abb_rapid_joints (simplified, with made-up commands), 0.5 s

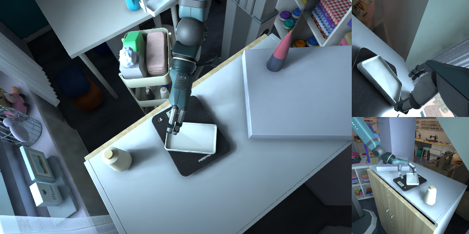R joints -37 49 95 -26 -16, 619 431 1200, 44 12 -89, 58 72 39, 74, tips 17 0 124, 21 89 126, 4 89 125. Torso joints 936. Camera 685 659 1760, -11 -38 -92, -83 54 -12
MoveAbsJ [-37.2,49.3,95.2,-26.0,-16.1], v10, fine, tool0;
g_MoveTo 73.8;
Set_thumb [16.6,0.4,124.3];
Set_index [21.2,89.3,125.7];
Set_middle [4.5,89.0,125.4];
Set_torso [935.6];

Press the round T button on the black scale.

MoveAbsJ [-34.4,54.3,94.0,-41.6,-28.9], v150, fine, tool0;
g_MoveTo 70.0;
Set_thumb [14.8,4.3,124.4];
Set_index [21.5,89.2,125.4];
